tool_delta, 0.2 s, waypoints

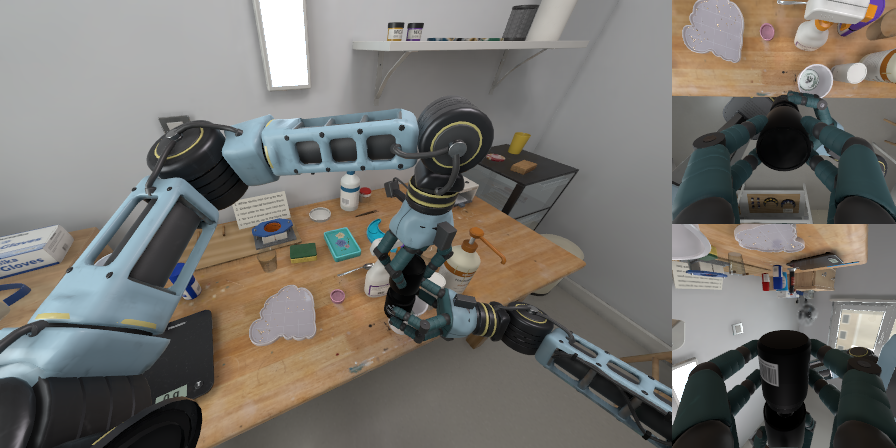R 124 402 246, -97 0 22, -22 0 -97, 42, tips 18 -29 130, 19 30 131, -19 30 131, -19 -29 130. L 121 298 247, 0 100 1, 93 0 38, 32, tips 18 24 130, 19 -24 131, -19 -25 130, -19 25 131. Base. Head 23 39. Camera 619, 0 63 78, 100 0 0

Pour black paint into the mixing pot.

R500500500500500500485t500522494i500463485m500464485r500535486 L500500522500500500485t499478493i504535483m504536483r504464482 B500500500 E500500
